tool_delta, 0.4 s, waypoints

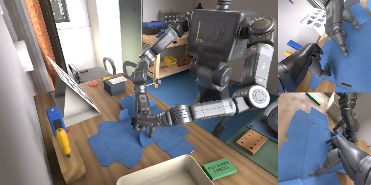R 33 541 640, 0 100 -1, 18 -1 -98, 74, tips 15 -15 121, 15 104 124, 6 44 74, -10 40 66, -21 39 60. L 3 517 519, -38 92 1, 83 34 -44, 28, tips 17 -18 106, 16 -78 108, 6 -43 74, -10 -41 66, -21 -39 60. Base. Camera 553, 0 51 86, 100 0 0

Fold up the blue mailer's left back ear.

R501495515502500499485t495508501i502487503m500500499r500500500l500500500 L496497487499500500501t500501500i500500500m500500500r500500500l501500500 B500500500
